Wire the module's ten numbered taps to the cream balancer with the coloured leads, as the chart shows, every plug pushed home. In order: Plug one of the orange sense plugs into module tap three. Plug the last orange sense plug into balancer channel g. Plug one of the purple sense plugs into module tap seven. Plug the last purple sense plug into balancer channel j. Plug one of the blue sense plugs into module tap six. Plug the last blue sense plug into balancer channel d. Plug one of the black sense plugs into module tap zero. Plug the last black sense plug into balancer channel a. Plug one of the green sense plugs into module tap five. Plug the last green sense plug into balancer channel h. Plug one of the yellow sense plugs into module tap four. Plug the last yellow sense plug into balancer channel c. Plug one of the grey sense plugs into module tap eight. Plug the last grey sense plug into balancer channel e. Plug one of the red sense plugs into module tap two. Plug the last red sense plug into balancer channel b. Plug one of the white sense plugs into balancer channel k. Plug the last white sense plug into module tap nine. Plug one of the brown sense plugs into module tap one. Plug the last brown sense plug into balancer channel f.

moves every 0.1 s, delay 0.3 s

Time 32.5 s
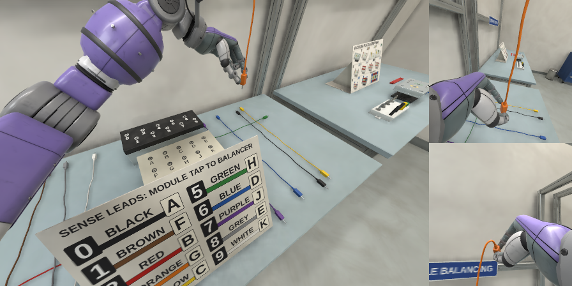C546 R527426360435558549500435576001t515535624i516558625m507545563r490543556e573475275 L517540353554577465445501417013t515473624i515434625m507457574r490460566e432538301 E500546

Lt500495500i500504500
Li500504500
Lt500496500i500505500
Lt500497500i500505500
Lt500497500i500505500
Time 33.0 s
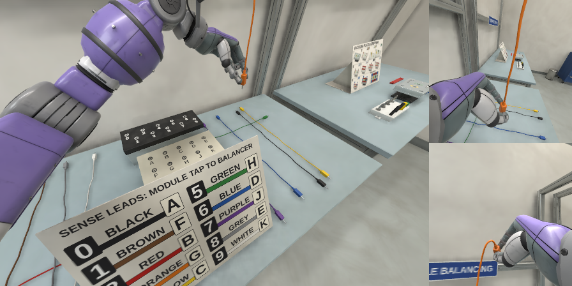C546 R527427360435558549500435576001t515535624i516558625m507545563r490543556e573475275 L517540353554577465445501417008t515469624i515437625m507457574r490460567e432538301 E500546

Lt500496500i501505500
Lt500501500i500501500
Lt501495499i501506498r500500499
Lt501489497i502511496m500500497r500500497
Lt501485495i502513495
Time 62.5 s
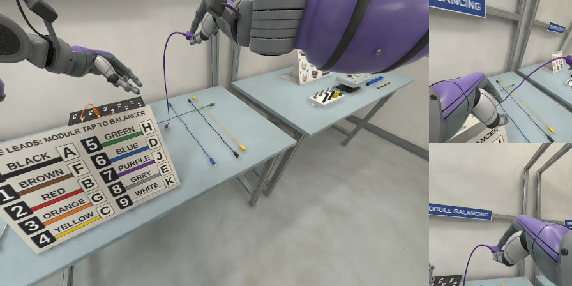C546 R487515360435559549500436577001t515535625i517558626m507545563r490543556e587505289 L445546350563577511518500402016t515475624i515431626m506456574r490460566e383542262 E500546

R500475500e496481493 L503504509500504500500
R500472500m500500502 L503504509500504500500
R500471500 L503504509500504500500
R500464500 L503505509500504500500
R500456500 L502505509500504500500
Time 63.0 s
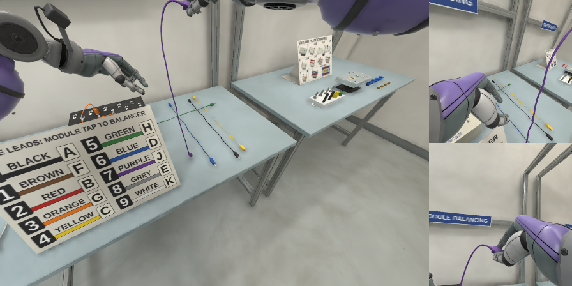C546 R487502360435559549500436577002t515535625i516559626m507545564r490543557e586496286 L447548354564577506511500401016t515475624i515431626m506456574r490460566e386544267 E500546

R500449500 L502505509500504500500
R500446500e487478490 L503505508500504500500
R500445500e486487497 L503505508501504500500e505500507
R500446500e484489499 L503505509501504500500
R500445500e481490501 L503504510500504500500
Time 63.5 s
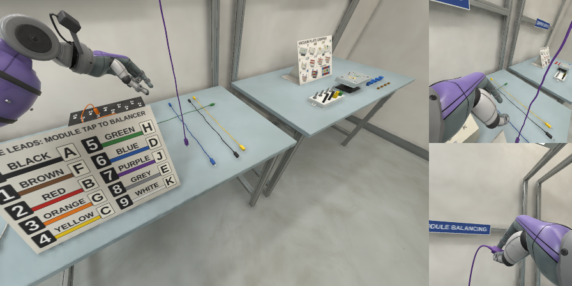C546 R487482360435559549500436577002t515535625i516559626m507545565r490543557e582487281 L448550358564577502504499400016t515475624i515431626m506456574r490460566e388545270 E500546

R500446499e477491503 L503505509500504500500
R500446500 L503504509500504500500
R500448500 L503504508500504500500
R500458500 L502503507500503500500
R500473500 L501502504500502500500
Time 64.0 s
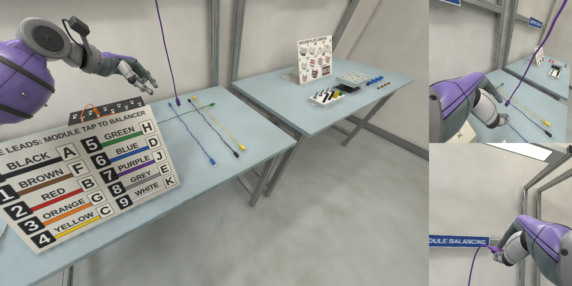C546 R487453360435559548499436577002t515535625i516559626m507545565r490543557e573480280 L449552363564577497496500400016t515475624i515431626m506456574r490460566e392546275 E500546

R501485501t503507498r500500501 L501501502
Ri501491497
hold
hold
hold
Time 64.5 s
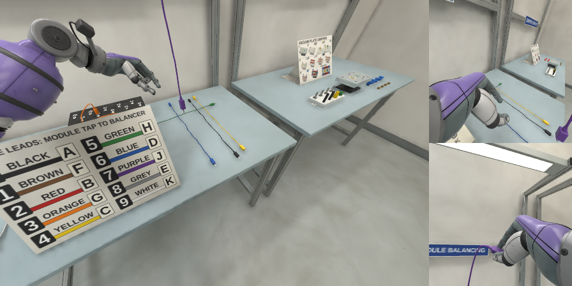C546 R487437360435559548499436577002t516535625i516559626m507545565r490543558e560475280 L450554365564577494492500400016t515475624i515431626m506456574r490460566e395546278 E500546

hold
R500500500
hold
hold
hold
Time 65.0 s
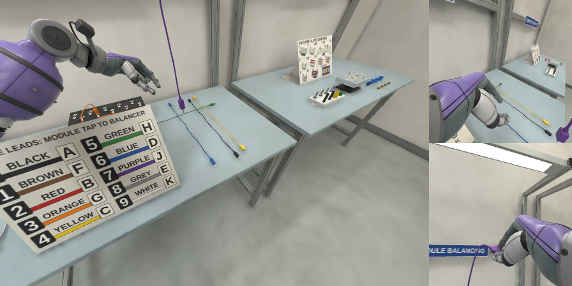C546 R487437360435559549500436577002t516534625i516558626m507545565r490543558e560475280 L450554365564577494492500400016t515475624i515431626m506456574r490460566e395546278 E500546

hold
hold
hold
Rt501508498
hold
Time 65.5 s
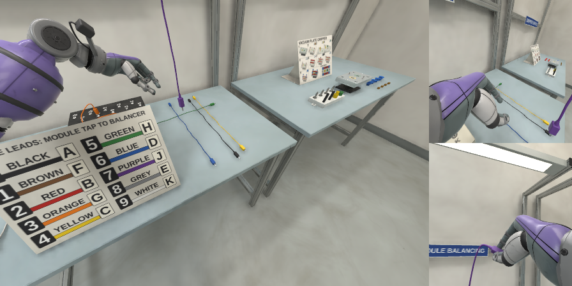C546 R487437360435559549500436577002t516534625i516558626m507545565r490543558e560475280 L450554365564577494492500400016t515475624i515431626m506456574r490460566e395546278 E500546

hold
hold
hold
hold
hold
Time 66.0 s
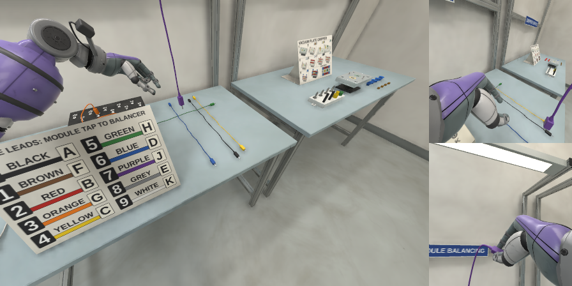C546 R487437360435559549500436577002t516534625i516558626m507545565r490543558e560475280 L450554365564577494492500400016t515475624i515431626m506456574r490460566e395546278 E500546

hold
hold
hold
hold
hold
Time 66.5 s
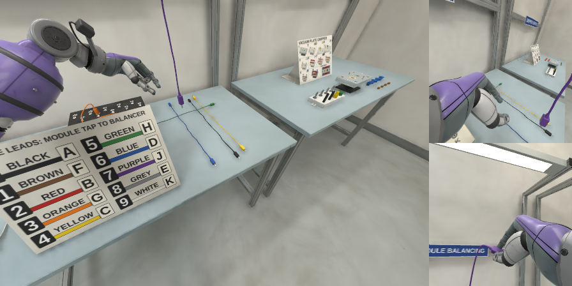C546 R487437360435559549500436577002t516534625i516558626m507545565r490543558e560475280 L450554365564577494492500400016t515475624i515431626m506456574r490460566e395546278 E500546

hold
hold
hold
hold
hold
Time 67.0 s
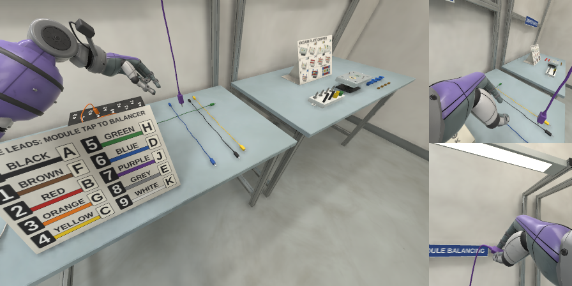C546 R487437360435559549500436577002t516534625i516558626m507545565r490543558e560475280 L450554365564577494492500400016t515475624i515431626m506456574r490460566e395546278 E500546

hold
hold
hold
hold
hold
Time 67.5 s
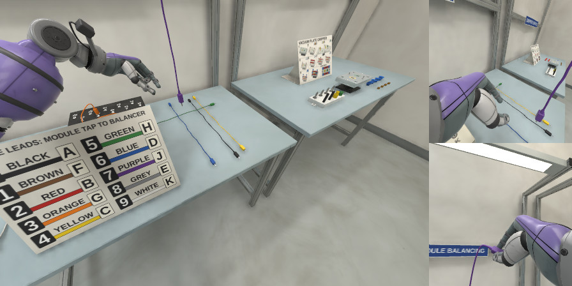C546 R487437360435559549500436577002t516534625i516558626m507545565r490543558e560475280 L450554365564577494492500400016t515475624i515431626m506456574r490460566e395546278 E500546

hold
hold
hold
hold
hold
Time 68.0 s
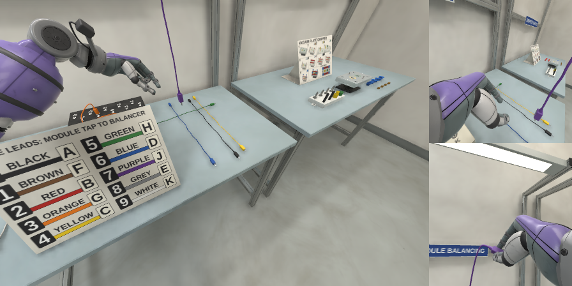C546 R487437360435559549500436577002t516534625i516558626m507545565r490543558e560475280 L450554365564577494492500400016t515475624i515431626m506456574r490460566e395546278 E500546

hold
hold
hold
hold
hold
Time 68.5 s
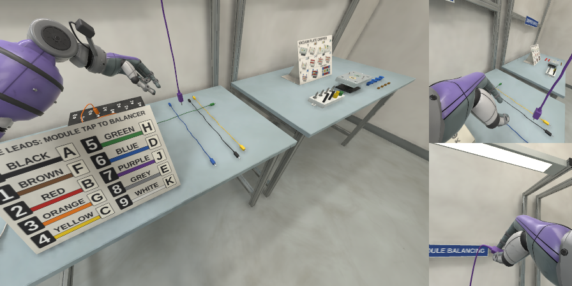C546 R487437360435559549500436577002t516534625i516558626m507545565r490543558e560475280 L450554365564577494492500400016t515475624i515431626m506456574r490460566e395546278 E500546

hold
hold
hold
hold
hold
hold
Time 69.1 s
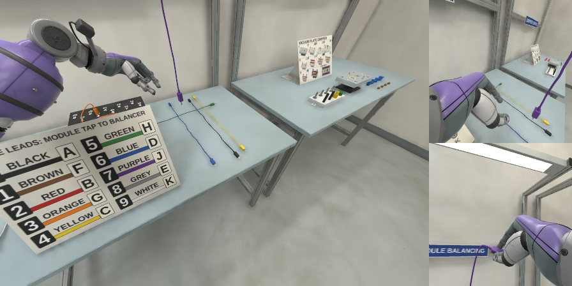C546 R487437360435559549500436577002t516534625i516558626m507545565r490543558e560475280 L450554365564577494492500400016t515475624i515431626m506456574r490460566e395546278 E500546

hold
hold
hold
hold
hold
hold
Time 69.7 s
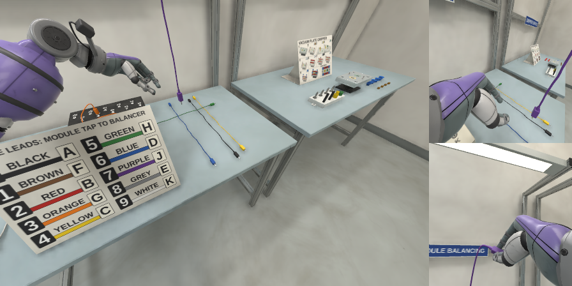C546 R487437360435559549500436577002t516534625i516558626m507545565r490543558e560475280 L450554365564577494492500400016t515475624i515431626m506456574r490460566e395546278 E500546

hold
hold
hold
hold
hold
hold
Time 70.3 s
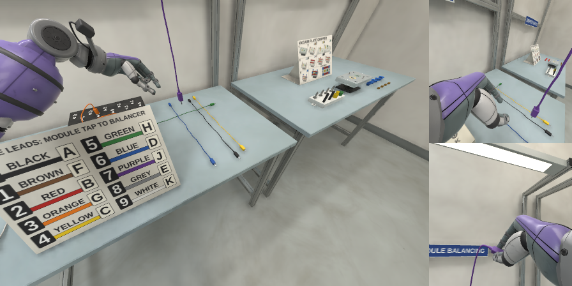C546 R487437360435559549500436577002t516534625i516558626m507545565r490543558e560475280 L450554365564577494492500400016t515475624i515431626m506456574r490460566e395546278 E500546

hold
hold
hold
hold
hold
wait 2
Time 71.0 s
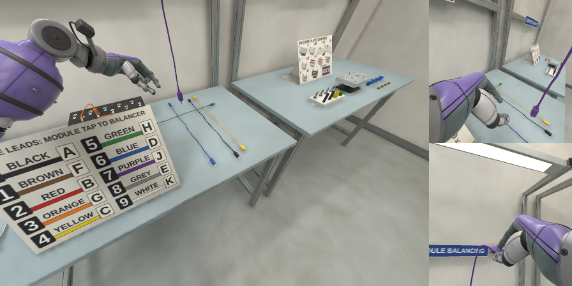C546 R487437360435559549500436577002t516534625i516558626m507545565r490543558e560475280 L450554365564577494492500400016t515475624i515431626m506456574r490460566e395546278 E500546

hold
hold
hold
hold
hold
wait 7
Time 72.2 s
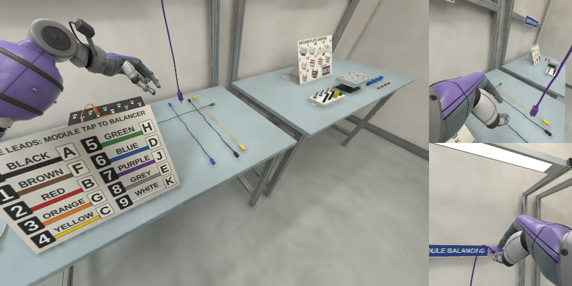C546 R487437360435559549500436577002t516534625i516558626m507545565r490543558e560475280 L450554365564577494492500400016t515475624i515431626m506456574r490460566e395546278 E500546

hold
Rt501510497i502490497
Rt501514495i502486495m500500499r500500499
Rt501515495
Rm500500498r500500498
Rt503514496i503485495
hold
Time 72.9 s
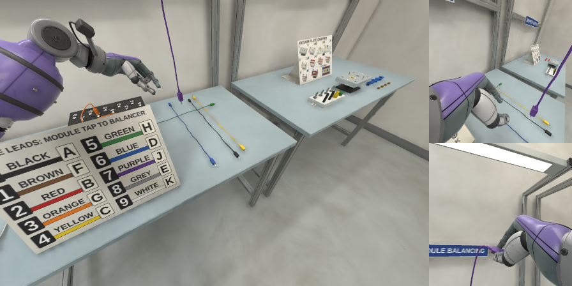C546 R487437360435559549500436577002t515535625i516558626m507545565r490543557e560475280 L450554365564577494492500400016t515475624i515431626m506456574r490460566e395546278 E500546

hold
hold
hold
hold
hold
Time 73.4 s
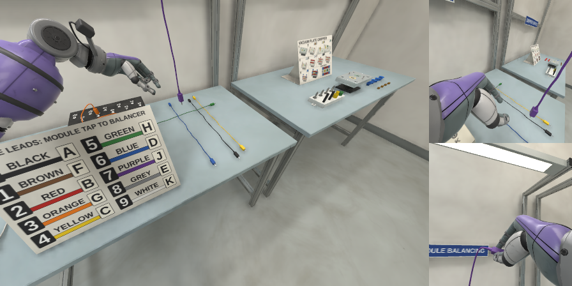C546 R487437360435559549500436577001t515534625i517557626m507545563r490543556e560475280 L450554365564577494492500400016t515475624i515431626m506456574r490460566e395546278 E500546

hold
Rt504515495
hold
hold
hold
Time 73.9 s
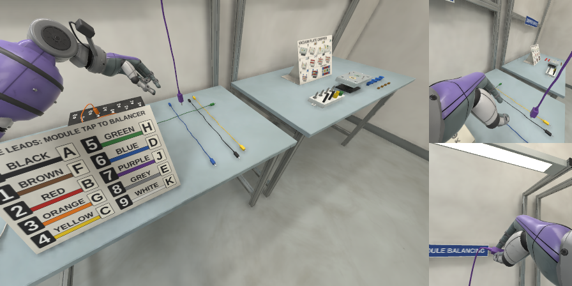C546 R487437360435559549500436577001t515534625i517557626m507545563r490543556e560475280 L450554365564577494492500400016t515475624i515431626m506456574r490460566e395546278 E500546

hold
hold
hold
Rt505515495i501486494
hold
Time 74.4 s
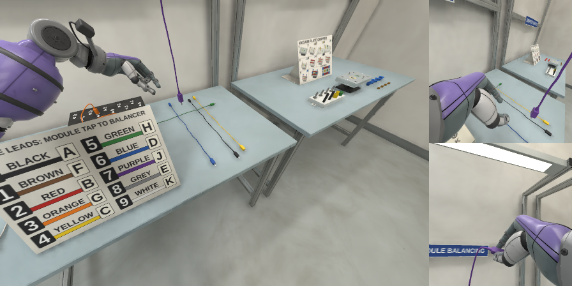C546 R487437360435559549500436577001t515535625i517557626m507545563r490543556e560475280 L450554365564577494492500400016t515475624i515431626m506456574r490460566e395546278 E500546

hold
hold
hold
hold
Rt501515495
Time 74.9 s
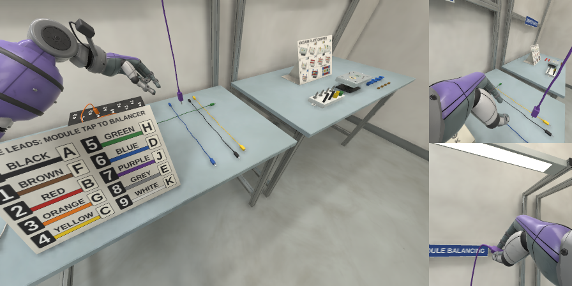C546 R487437360435559549500436577001t518534625i516557625m507545563r490543556e560475280 L450554365564577494492500400016t515475624i515431626m506456574r490460566e395546278 E500546

hold
hold
hold
hold
hold
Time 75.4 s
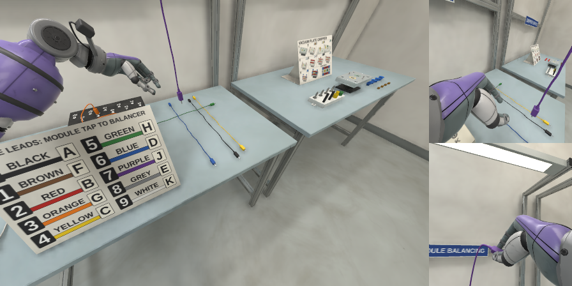C546 R487437360435559549500436577001t517535625i516557625m507545563r490543556e560475280 L450554365564577494492500400016t515475624i515431626m506456574r490460566e395546278 E500546

hold
hold
hold
hold
hold
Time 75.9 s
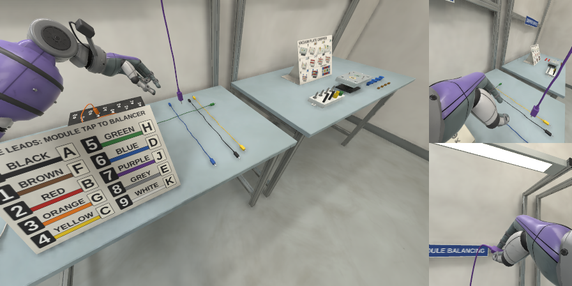C546 R487437360435559549500436577001t517535625i516557625m507545563r490543556e560475280 L450554365564577494492500400016t515475624i515431626m506456574r490460566e395546278 E500546

hold
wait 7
Rt501514496
hold
hold
hold
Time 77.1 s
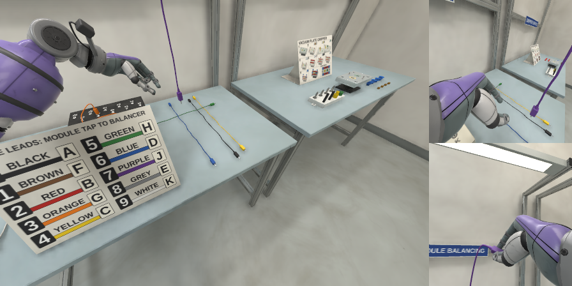C546 R487437360435559549500436577001t517535625i516557625m507545563r490543556e560475280 L450554365564577494492500400016t515475624i515431626m506456574r490460566e395546278 E500546

hold
hold
hold
hold
hold
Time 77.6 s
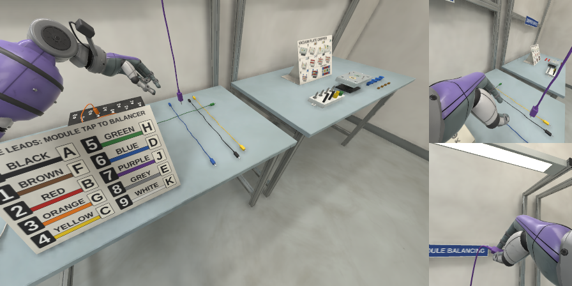C546 R487437360435559549500436577002t516534625i516557625m507545563r490543556e560475280 L450554365564577494492500400016t515475624i515431626m506456574r490460566e395546278 E500546

hold
hold
hold
hold
hold
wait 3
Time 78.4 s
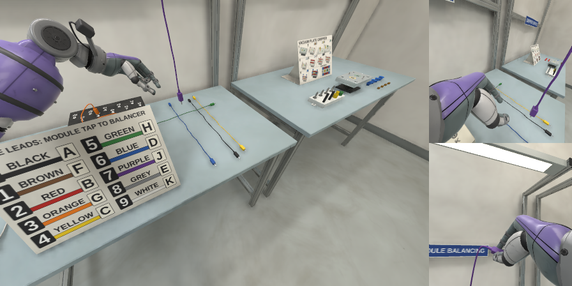C546 R487437360435559549500436577002t516534625i516557625m507545563r490543556e560475280 L450554365564577494492500400016t515475624i515431626m506456574r490460566e395546278 E500546

hold
hold
hold
hold
Rt503515495i502487495
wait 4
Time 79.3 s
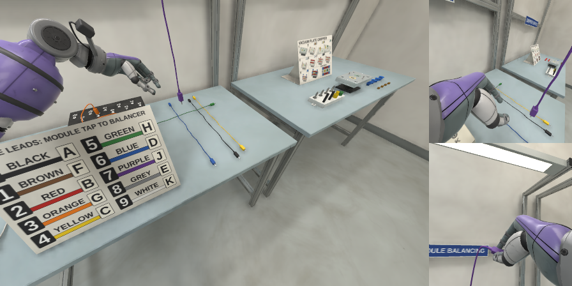C546 R487437360435559549500436577002t516534625i516557625m507545563r490543556e560475280 L450554365564577494492500400016t515475624i515431626m506456574r490460566e395546278 E500546

hold
hold
hold
hold
hold
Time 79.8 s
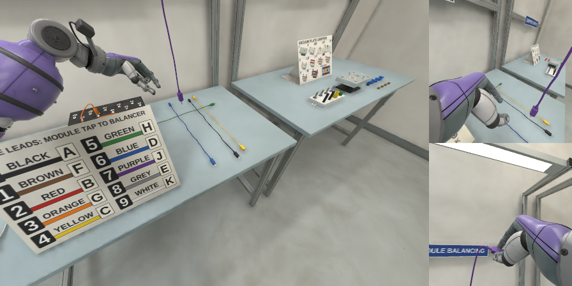C546 R487437360435559549500436577001t516534625i516557625m507545563r490543556e560475280 L450554365564577494492500400016t515475624i515431626m506456574r490460566e395546278 E500546

hold
hold
hold
hold
hold
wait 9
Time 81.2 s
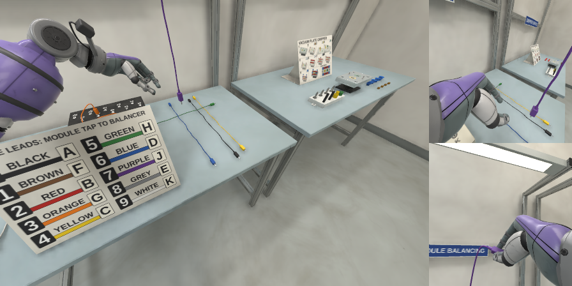C546 R487437360435559549500436577001t516534625i516557625m507545563r490543556e560475280 L450554365564577494492500400016t515475624i515431626m506456574r490460566e395546278 E500546

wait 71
Rt501515495
hold
hold
hold
hold
hold
hold
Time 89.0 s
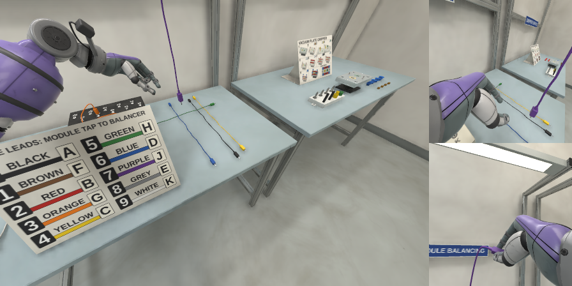C546 R487437360435559549500436577001t515535625i516557625m507545563r490543556e560475280 L450554365564577494492500400016t515475624i515431626m506456574r490460566e395546278 E500546

hold
hold
hold
Rt504515495
hold
hold
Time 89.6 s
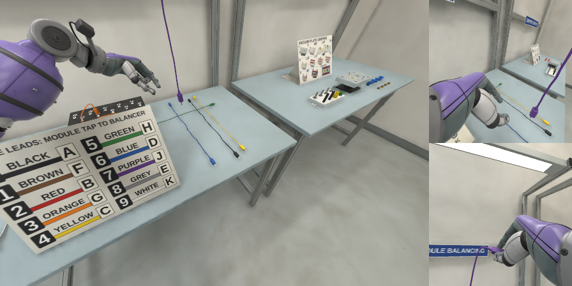C546 R487437360435559549500436577001t514535625i516557625m507545563r490543556e560475280 L450554365564577494492500400016t515475624i515431626m506456574r490460566e395546278 E500546

hold
hold
hold
hold
hold
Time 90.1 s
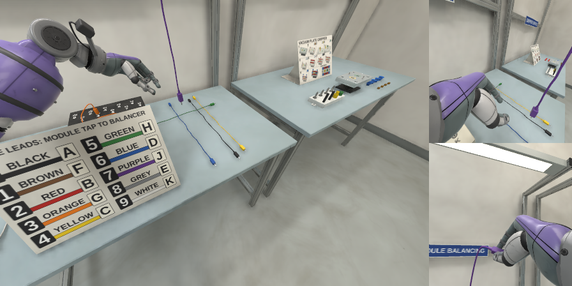C546 R487437360435559549500436577001t515535625i516557625m507545563r490543556e560475280 L450554365564577494492500400016t515475624i515431626m506456574r490460566e395546278 E500546

hold
hold
hold
hold
hold
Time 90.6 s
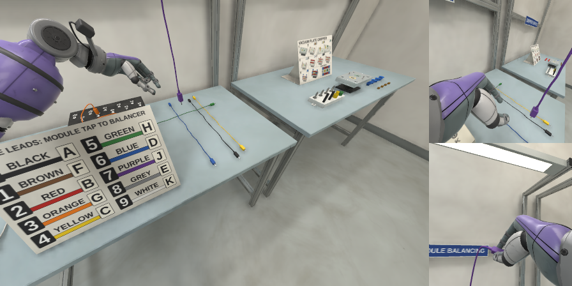C546 R487437360435559549500436577001t516535625i516557625m507545563r490543556e560475280 L450554365564577494492500400016t515475624i515431626m506456574r490460566e395546278 E500546

hold
hold
hold
hold
hold
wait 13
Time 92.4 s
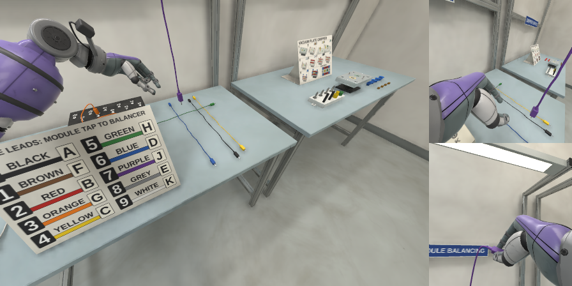C546 R487437360435559549500436577001t516535625i516557625m507545563r490543556e560475280 L450554365564577494492500400016t515475624i515431626m506456574r490460566e395546278 E500546

hold
hold
hold
hold
hold
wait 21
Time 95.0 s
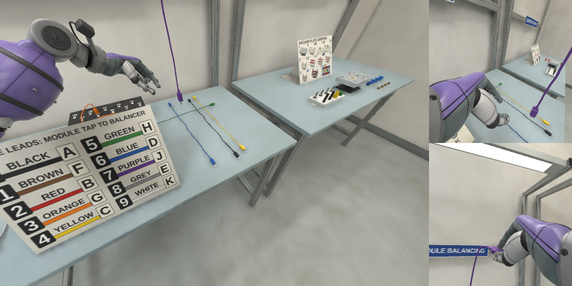C546 R487437360435559549500436577001t516535625i516557625m507545563r490543556e560475280 L450554365564577494492500400016t515475624i515431626m506456574r490460566e395546278 E500546

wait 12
Rt501515495
hold
hold
hold
hold
hold
hold
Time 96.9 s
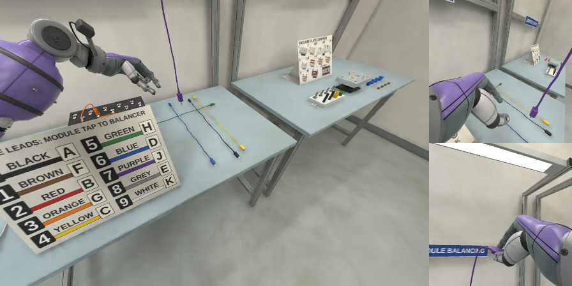C546 R487437360435559549500436577001t515535625i516558625m507545563r490543556e560475280 L450554365564577494492500400016t515475624i515431626m506456574r490460566e395546278 E500546

hold
hold
Rt503514496
hold
hold
hold
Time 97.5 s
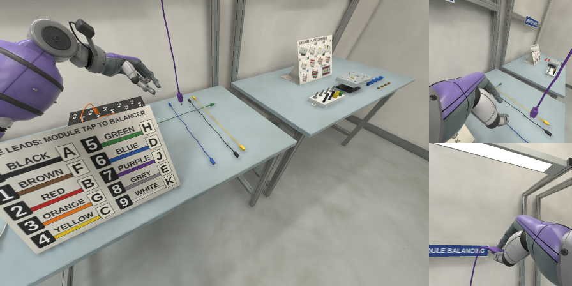C546 R487437360435559549500436577001t515535625i516558625m507545563r490543556e560475280 L450554365564577494492500400016t515475624i515431626m506456574r490460566e395546278 E500546

hold
hold
hold
hold
hold
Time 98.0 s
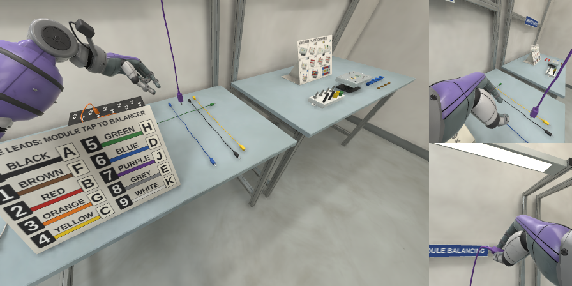C546 R487437360435559549500436577001t515535625i516557625m507545563r490543556e560475280 L450554365564577494492500400016t515475624i515431626m506456574r490460566e395546278 E500546

hold
hold
hold
hold
hold
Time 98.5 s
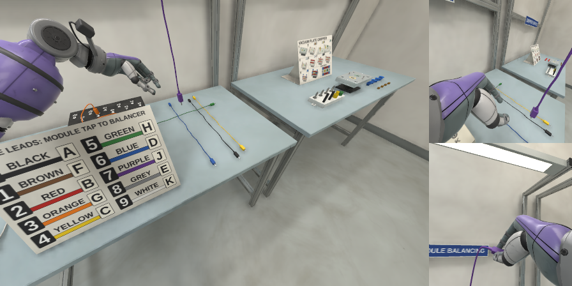C546 R487437360435559549500436577001t515535625i516557625m507545563r490543556e560475280 L450554365564577494492500400016t515475624i515431626m506456574r490460566e395546278 E500546

Rt503515495
hold
hold
hold
hold
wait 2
